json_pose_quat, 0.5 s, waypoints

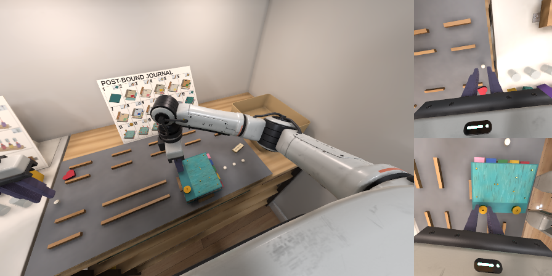R 456 -30 60, 0 0 -100, -100 9 0, 23. L 488 407 75, 0 0 -100, -5 100 0, 25. Base. Camera 145 -28 526, 64 -24 -73, -35 -94 0
{"right": {"position": [0.456, -0.030, 0.060], "rotation": [0.002, -0.676, 0.737, 0.001], "gripper": 0.023}, "left": {"position": [0.488, 0.407, 0.075], "rotation": [0.002, -0.027, 1.000, 0.002], "gripper": 0.025}, "base": [0.000, 0.000, 0.000]}

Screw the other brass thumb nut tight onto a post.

{"right": {"position": [0.456, -0.031, 0.059], "rotation": [0.002, -0.671, 0.741, 0.001], "gripper": 0.038}}
